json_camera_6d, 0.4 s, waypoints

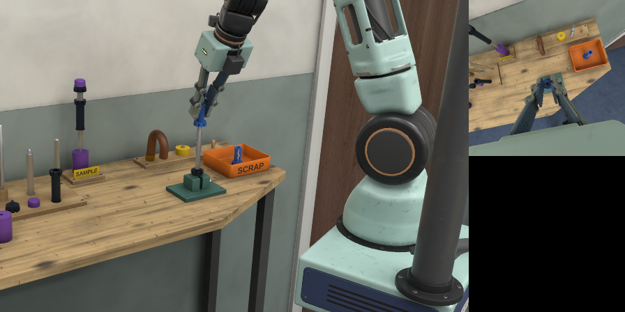R -70 -104 1512, -32 72 62, 79 -16 60, 17. Camera 624, 7 -94 -34
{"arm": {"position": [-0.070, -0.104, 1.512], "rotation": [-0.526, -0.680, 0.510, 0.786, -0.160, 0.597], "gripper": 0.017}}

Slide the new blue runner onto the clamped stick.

{"arm": {"position": [-0.073, -0.060, 1.527], "rotation": [-0.527, -0.679, 0.511, 0.785, -0.160, 0.598], "gripper": 0.011}}
